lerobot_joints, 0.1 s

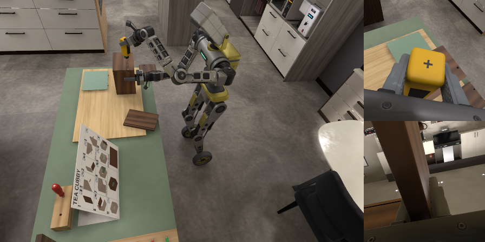R joints 20 0 -28 93 -56 -42 58, 616 -107 1026, 99 -13 0, 13 99 -1, 16. L joints 92 -1 -48 63 -119 73 8, 600 -112 1293, 55 -60 -58, -74 -67 -1, 42. Torso joints 466. Base. Camera 714 1091 2019, -28 -58 -77, -94 31 11
{"right_j1.pos": 20.0, "right_j2.pos": 0.3, "right_j3.pos": -27.9, "right_j4.pos": 92.8, "right_j5.pos": -55.8, "right_j6.pos": -41.8, "right_j7.pos": 58.1, "right_grip.pos": 14, "left_j1.pos": 92.0, "left_j2.pos": -1.1, "left_j3.pos": -48.3, "left_j4.pos": 63.0, "left_j5.pos": -118.7, "left_j6.pos": 73.5, "left_j7.pos": 8.0, "left_grip.pos": 38, "t1.pos": 466.2, "forward.pos": 0.0, "left.pos": 0.0, "turn_left.pos": 0.0}

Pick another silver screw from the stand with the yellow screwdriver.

{"right_j1.pos": 20.0, "right_j2.pos": 0.6, "right_j3.pos": -27.8, "right_j4.pos": 92.7, "right_j5.pos": -54.9, "right_j6.pos": -41.5, "right_j7.pos": 57.8, "right_grip.pos": 1, "left_j1.pos": 94.2, "left_j2.pos": -1.9, "left_j3.pos": -47.5, "left_j4.pos": 60.6, "left_j5.pos": -117.3, "left_j6.pos": 74.6, "left_j7.pos": 7.0, "left_grip.pos": 29, "t1.pos": 466.6, "forward.pos": 0.3, "left.pos": -0.1, "turn_left.pos": 0.0}
